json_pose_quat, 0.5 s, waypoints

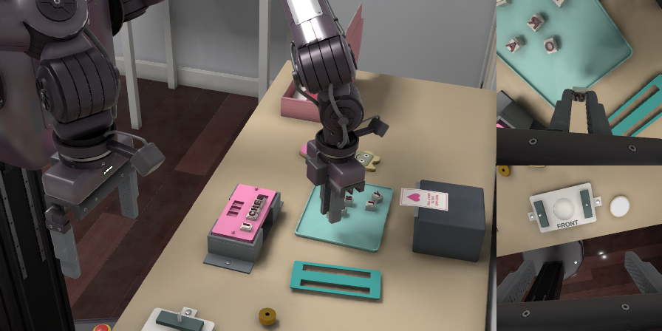R 364 -255 251, 0 0 -100, 0 -100 0, 110. L 531 141 61, 0 0 -100, 78 -62 0, 17. Base. Camera 796 -746 795, -35 74 -57, 90 43 0
{"right": {"position": [0.364, -0.255, 0.251], "rotation": [0.000, -1.000, 0.000, 0.001], "gripper": 0.110}, "left": {"position": [0.531, 0.141, 0.061], "rotation": [0.001, -0.900, -0.435, -0.001], "gripper": 0.017}, "base": [0.000, 0.000, 0.000]}

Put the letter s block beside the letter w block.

{"right": {"position": [0.363, -0.255, 0.251]}, "left": {"position": [0.491, 0.142, 0.095], "rotation": [0.000, -1.000, -0.002, 0.000], "gripper": 0.000}}
